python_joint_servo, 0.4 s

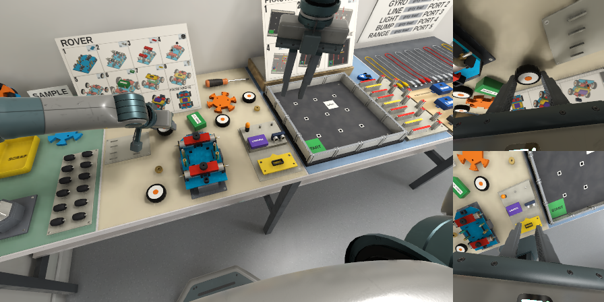R joints 118 57 -107 118 -74 89 89, 509 -307 243, 0 0 -100, -50 -87 0, 32. L joints 85 27 -106 106 -135 61 -103, 693 48 30, 54 -18 -82, 31 95 -1, 56. Torso joints 656. Base. Camera 127 -22 587, 57 -16 -80, -27 -96 0
right.servo_j([2.062, 0.988, -1.866, 2.068, -1.286, 1.551, 1.556])
right.gripper.move(0.032)
left.servo_j([1.488, 0.473, -1.853, 1.844, -2.356, 1.061, -1.795])
left.gripper.move(0.056)
torso.move(0.656)
base.move(0.000, 0.000, 0.000)

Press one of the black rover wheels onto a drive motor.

left.servo_j([1.448, 0.591, -1.694, 1.902, -2.175, 0.989, -1.584])
left.gripper.move(0.046)
